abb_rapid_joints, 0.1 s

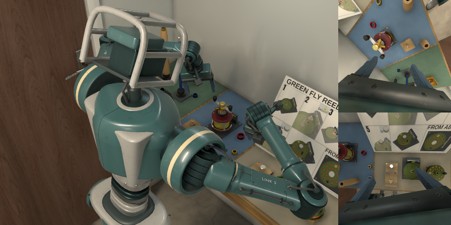R joints 58 46 -62 126 -127 93 54, 435 -152 202, 39 8 -92, 26 -96 3, 110. L joints 77 51 -80 111 -110 86 -77, 476 215 201, 25 1 -97, -67 73 -16, 90. Torso joints 462. Base. Camera -523 -843 1336, 47 60 -65, 76 -65 -4
T_ROB_R: MoveAbsJ [57.5,46.3,-62.3,126.1,-126.8,92.5,53.6], vmax, fine, tool0;
T_ROB_R: g_MoveTo 109.5;
T_ROB_L: MoveAbsJ [76.9,51.5,-80.0,111.5,-110.2,86.1,-77.3], vmax, fine, tool0;
T_ROB_L: g_MoveTo 89.7;
Set_torso [461.6];
Set_base [0.0,0.0,0.0];

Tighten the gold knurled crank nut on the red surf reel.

T_ROB_R: MoveAbsJ [57.6,46.3,-62.4,126.2,-126.9,92.6,53.7], vmax, fine, tool0;
T_ROB_L: MoveAbsJ [74.0,58.0,-77.5,119.5,-114.4,84.9,-54.8], vmax, fine, tool0;
T_ROB_L: g_MoveTo 110.0;
